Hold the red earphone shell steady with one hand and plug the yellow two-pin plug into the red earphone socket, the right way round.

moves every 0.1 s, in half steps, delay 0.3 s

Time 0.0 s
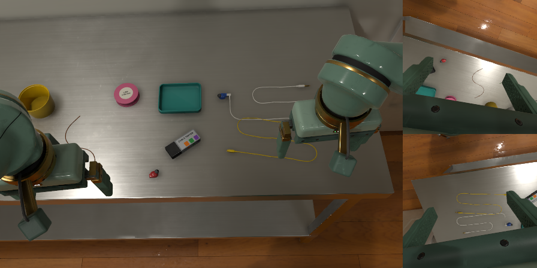C563 R542645313500600500400500491110e614593304 L443636292500600500400500491110e424582222

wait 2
L498502499501500498500
L494506499503502495500
L490512497505504489500
R501498498 L489520499509504487500
L491528500511506483500
L496534504512510479500e469566482
L502540510513514478500e469576491
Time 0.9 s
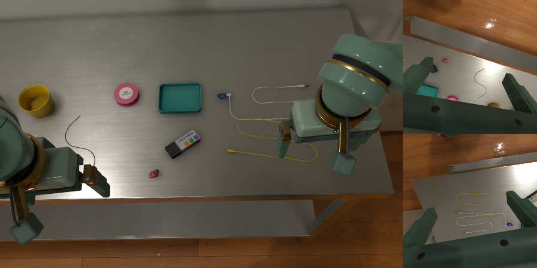C563 R542645313500600500400500491110e614593304 L441639292507600504400507493110e420589219

L513544518514518476500e468592502
L530548526515522474500e471604514
L547550535518528473500e478608527
L565550544521534475500e487616545
L580552551522542478500e497612561
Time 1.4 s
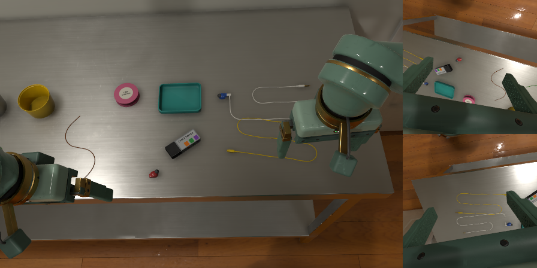C563 R542644313500600500400500491110e614593304 L443650296530594514405529510110e412612218

L586554552519550485500e508596578
L585550549518556495500e517566591
L583550544516558504500e523546592
L582544541516560508500e531530596
L582536536515562514500e536512598
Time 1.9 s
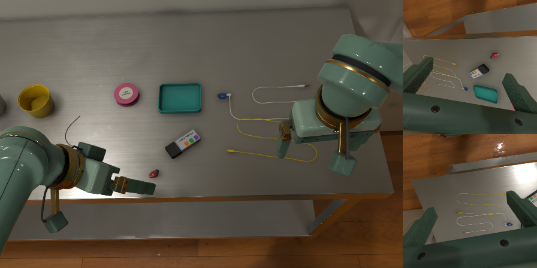C563 R542645313500600500400500491110e614593304 L463665309551585512424538553110e412638237

L580530533517562520500e541494597
L572524531517560524500e544480591
L560520528517556529500e546470583
L548514524516554530500e546462574
L536508522514548529500e545456563
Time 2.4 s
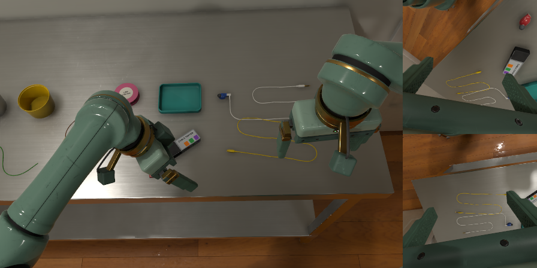C563 R542644313500600500400500491110e614593304 L483674318543590498458522588110e419642258

L525504521513542529500e543456553
L515500519513536529500e538456541
L510498516510530525500e531462531
L505498513508524520500e523468521
L502498510506516514500e519476516
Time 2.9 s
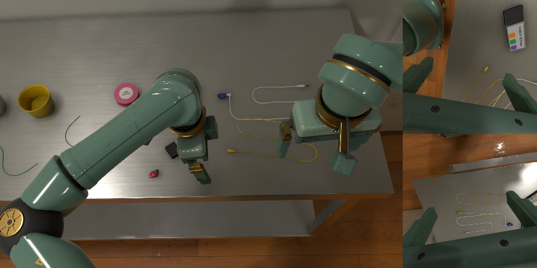C563 R542644313500600500400500491110e614593304 L494677325515599496499504600110e432632278

L500496504503508508500
L499498502
hold
hold
hold
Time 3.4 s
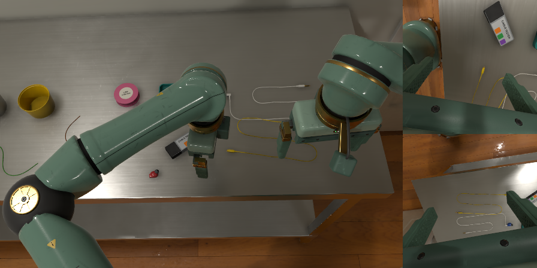C563 R542645313500600500400500491110e614593304 L494677328500600500515500599110e438624284

hold
hold
L501498498
L502498496
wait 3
R506510510482520500460 L507516508502500501460
R514522521462540501460 L516538517502502501460
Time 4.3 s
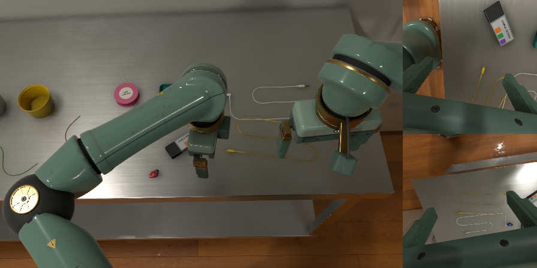C563 R542645313500600500400500491110e614593304 L495677328500600500515500599110e438624284

R520528532451552500460 L528562529499502502460
R521528535447556498460 L533574537500500500469
R519526534447556498466 L529572528
R516524530450554497500 L519558516
R512520526461544498500 L509534509502500501500
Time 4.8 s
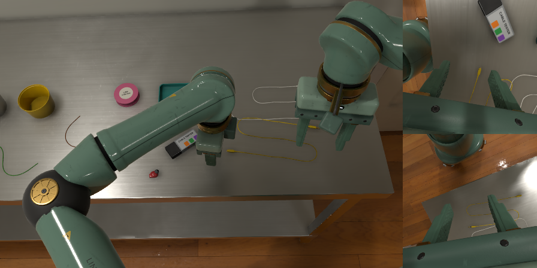C563 R545649318496596473402502521042e615600307 L499687333500600499516501599048e442629287

R509514518471530499500 L504514504
R504506509487516500500
hold
L499498497
hold
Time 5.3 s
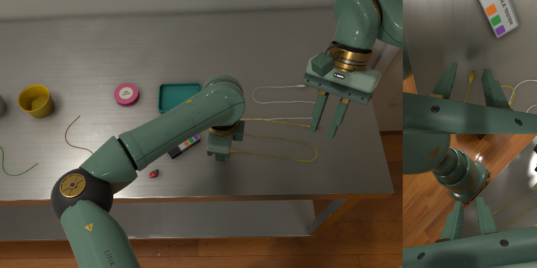C563 R548655325481580444417517554022e616612311 L502697337499600500516500599041e448637290

hold
hold
R499498497
hold
hold
R501498498
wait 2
L502500501500500500482
L504504502
L506508501
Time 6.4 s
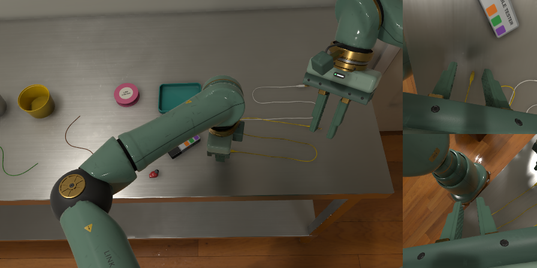C563 R548654325480581444418517554022e616613311 L502697336499600500516500599041e447637290

L506510501500498500500
L505508503
L505508503
L505508503
L504510502501498498500
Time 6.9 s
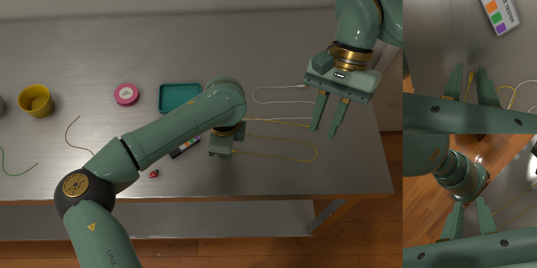C563 R548654325480581444418517554022e616613311 L503699337499600500515500599023e449638291

L504508502
L504506502
L504504500
L504504500
L504504500
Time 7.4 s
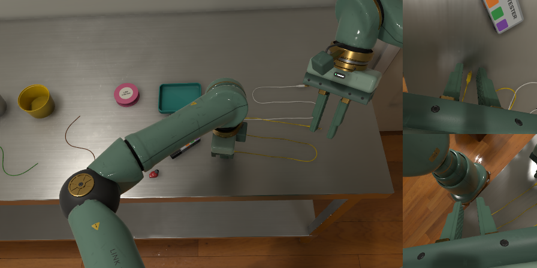C563 R548654325480581444418517554022e616613311 L504702338500600500514500599023e450640291

L503504499
L503504499
L503504499
L503502499
L501498498
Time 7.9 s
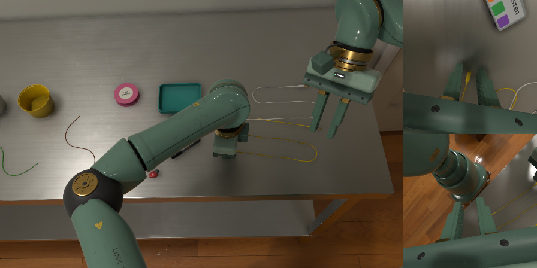C563 R548655325480581444418517554022e616613311 L505703338500600500514500599023e451641291

hold
hold
hold
hold
hold
hold
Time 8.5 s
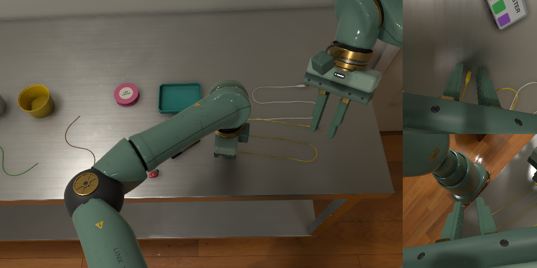C563 R548655325480581444418517554022e616613311 L505703338500600500514500599023e451641291

L500498500500500500478
hold
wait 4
R499504502492508498500 L501464498502502501500
R497508505482518496500 L508430497504506500500
R495516511469532491500 L534406495519522498500
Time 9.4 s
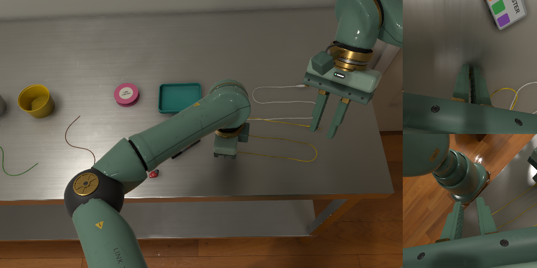C563 R548654325480581444418517554022e616613311 L505703338500600500514500599006e451641291

R491522518457544488500 L559400494534538499500
R491526522449552486500 L566404493537540498500
R489528526446554487500 L555428492530534499500
R488530530446554487500 L531466495518520500500
R487530531446556487500 L513490497507508499500
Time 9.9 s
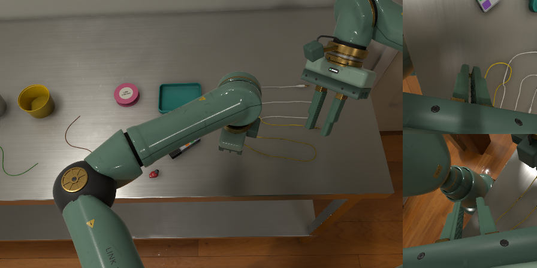C563 R547658328471569433433535565022e613619312 L512686338501599514529486595006e450632292

R487528531446556487500
R488528532446556487500
R486528533449554486500
R483526530453550488500
R476524517462540490500
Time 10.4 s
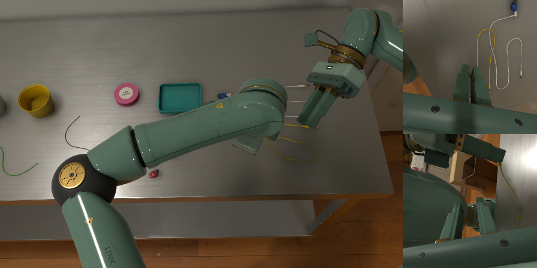C563 R544666336441538429475575561022e612636312 L519677337505596528544473586006e451629293

R468520502472528493500
R456514485486516497500
R451512473496508500500
R455508473
R464506478
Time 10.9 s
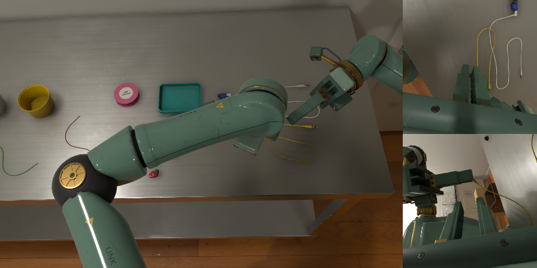C563 R538673341419520445503595531022e618648310 L519677337505596528544473586006e451629293

R480502486
R492500494
R499498497500500500500
hold
hold
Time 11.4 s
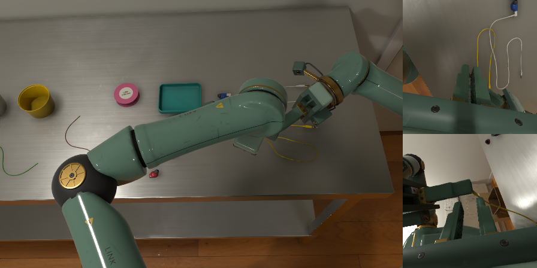C563 R528676336417519448504596529022e618651309 L519677337505596528544473586006e451629293

R500498500504498506500 L500496500498502495500
R499496502509496513500 L500494500495504488500
R498496504513492522500 L500492500490506479500
R498494504518490531500 L500488500485508472500
R498494504516490530500 L500486500482510469500
R499494502511492523500 L500486500484510470500
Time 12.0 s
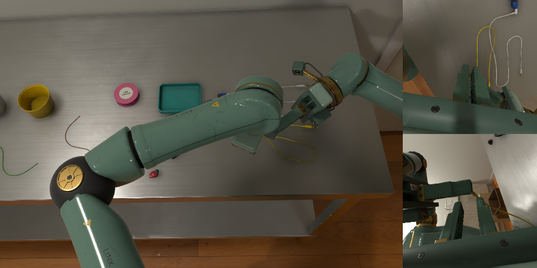C563 R528676336417517447499595531022e617652308 L520676337509596526544473586006e450630292

R500496500507496513500 L500488500489508477500
L501492498494506486500
L501496498497502492500
hold
hold
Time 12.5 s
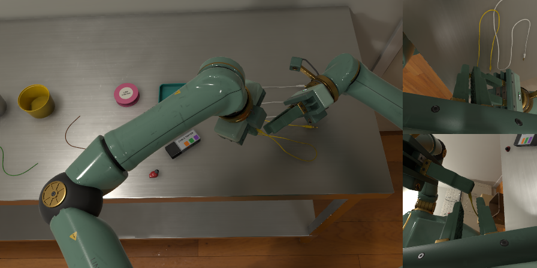C563 R527674337419505442476588542022e609654308 L519673337535593512544473586006e444635288

hold
R496498496498500499495
R490498493496500498500
R487500489
R486500488
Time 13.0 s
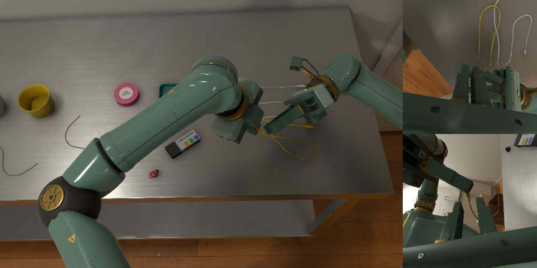C563 R527674337419506442476588542021e609654308 L519673337538592510544472585006e443636287

R487498489
R490498493
R496500496
R497500496
hold
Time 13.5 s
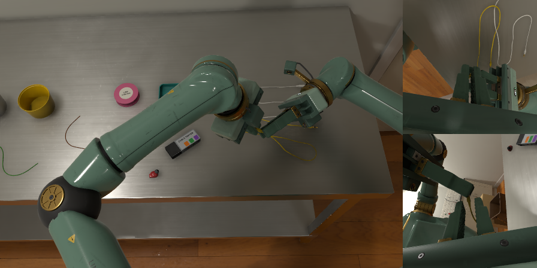C563 R524675334419505442477589540017e609655308 L519673337538592510544472585006e443636287

hold
R500498500498500499483
hold
hold
hold
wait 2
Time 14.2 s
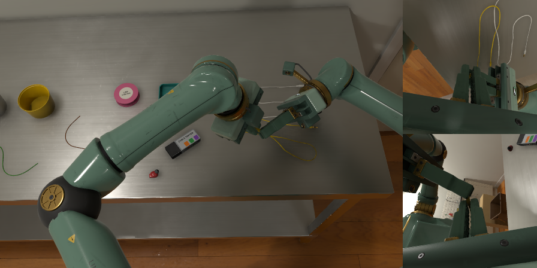C563 R523675334419505442477589540005e608655308 L519673337538592511544472585006e443636287

L501498498500500500513
hold
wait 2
L492488498
L478466500
L454458497497494505500
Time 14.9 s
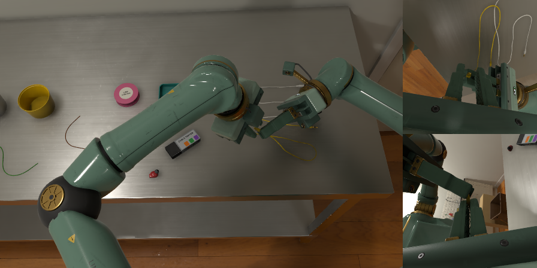C563 R523675334419505442477589540004e608655308 L520673337538592510544472585019e443636287

L428466491496484518500
L407496481493470532528
L392536471489456544500
L382562464488446552500
L378568462486444555500
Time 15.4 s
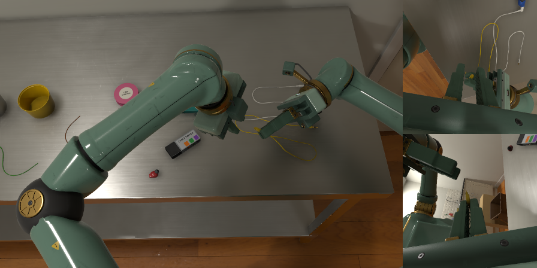C563 R523675334419505442477589540004e608655308 L508665336529595511539477589019e439630285

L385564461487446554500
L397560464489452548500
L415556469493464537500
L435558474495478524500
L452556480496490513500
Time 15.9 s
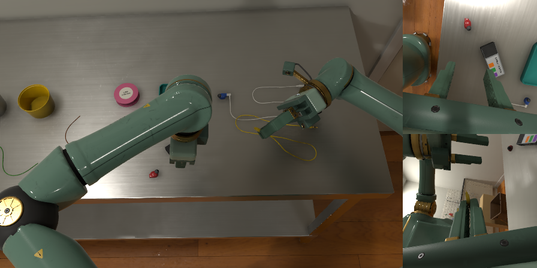C563 R523675334419505442477589540004e608655308 L475683325477597500493498600047e433623279

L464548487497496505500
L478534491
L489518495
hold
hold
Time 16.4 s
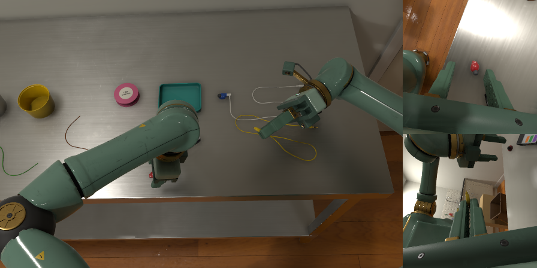C563 R523675334419505442477589540004e608655308 L462697321466594494483500598047e430629276

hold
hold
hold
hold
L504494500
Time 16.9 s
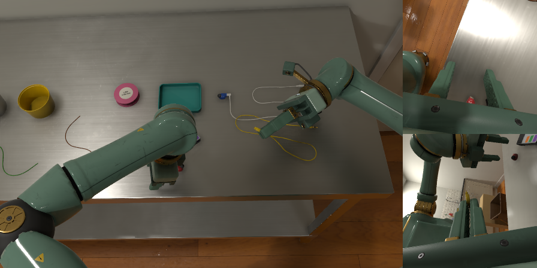C563 R523675334419505442477589540004e608655308 L462697321466594494483500599047e430629276

L527472509500510500500
L553450520500518500494
L570458526500522500500
L573482525500522500500
L554516518500514500500
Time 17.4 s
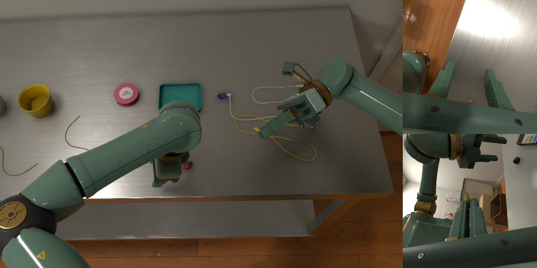C563 R523675334419505442477589540004e608655308 L466693322466594496488500599046e431628277

L529536510500506500500
L512532504
L504516500
hold
L501500498
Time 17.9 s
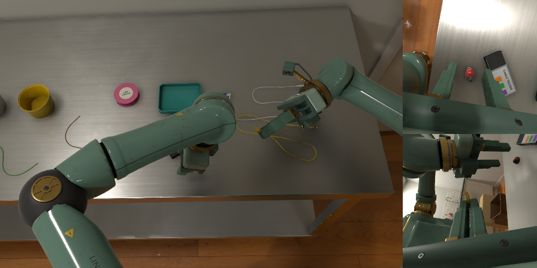C563 R523675334419505442477589540004e608655308 L479694327465594500500501600041e441628286

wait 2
L500502500500500500490
L500506500
L502510501
L502510501
L502510501
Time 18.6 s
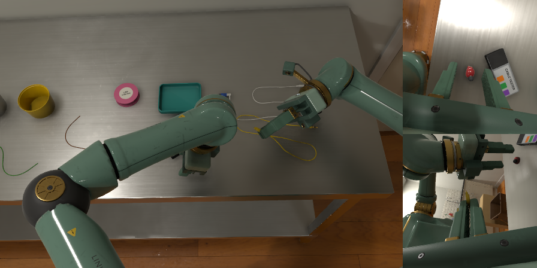C563 R523675334419505442477589540004e608655308 L480696328466594500500500600036e441629287

L502510501
L503510499
L503508499501502498500
L502506501
L502506501
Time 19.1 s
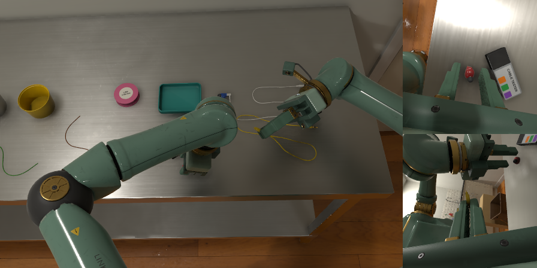C563 R523675334419505442477589540004e608655308 L480699328466594500500500600031e442631287

L503504499
L503504499
L500504500
L500504500
L503504499
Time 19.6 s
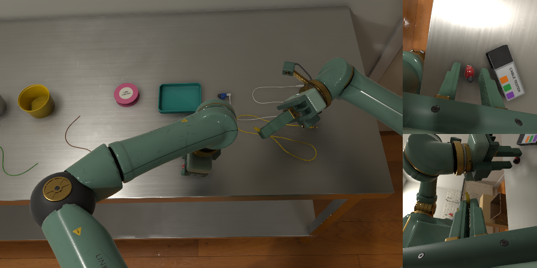C563 R523675334419505442477589540004e608655308 L481701328466594500501500600031e442633287

L503504499
L500504500
L500504500
L501498498
hold
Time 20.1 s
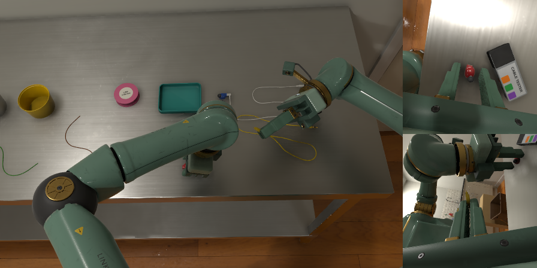C563 R523675334419505442477589540004e608655308 L481702328466594500501500600031e443633287

hold
L498500499
hold
hold
hold
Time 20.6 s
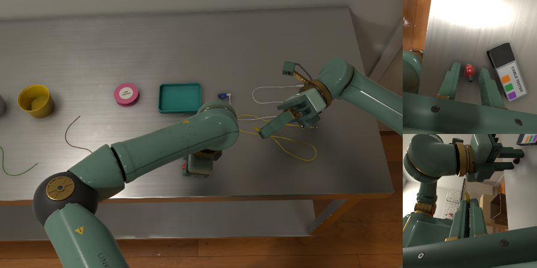C563 R523675334419505442477589540004e608655308 L481702328466594500501500600031e443634287

L500498500502500501491
hold
hold
hold
L501500498500500500495
hold
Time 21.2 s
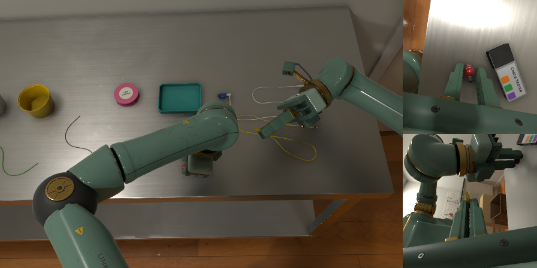C563 R523675334419505442477589540004e608655308 L481702329466594501501499600021e443634287

L501498498500500500484
hold
hold
hold
R489502513503510495500 L498470499
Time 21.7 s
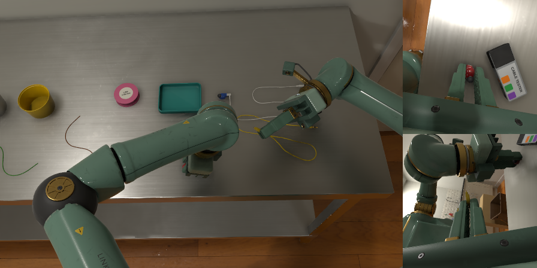C563 R523675334419505442477589540004e608655308 L481702329466594501501499600015e443633287

R475508528506522487500 L500442500498496499500
R456516552511538479500 L505432507499478493500
R441524573514552471500 L508440515500458487500
R441522578514554471500 L513458524498442481500
R455516565512546477500 L515474528498430477500
R474510539509530487500 L518478531499426475500
